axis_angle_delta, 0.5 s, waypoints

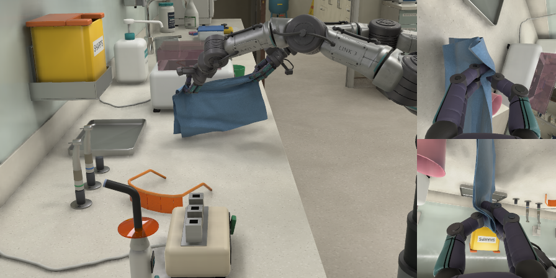R 470 167 157, 46 61 -64, -87 46 -18, 0, tips 0 -1 94, 8 0 98, -8 0 98. L 557 335 142, 74 -8 -67, 62 -33 72, 0, tips 0 3 94, 8 -1 96, -8 0 96. Camera -462 1223 474, 69 -65 -33, -69 -72 -2

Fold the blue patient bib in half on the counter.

right position: -0.7 0.3 -1.6; rotation: 0.14 0.98 -0.16 0.7; thumb: 0.0 2.7 -2.5; index: 0.0 -2.7 -2.3; middle: 0.0 -2.8 -2.4
left position: 1.0 -0.6 -1.9; rotation: -0.35 -0.93 0.13 3.2; thumb: 0.0 -2.7 -2.5; index: 0.0 2.4 -1.9; middle: 0.0 2.4 -1.9
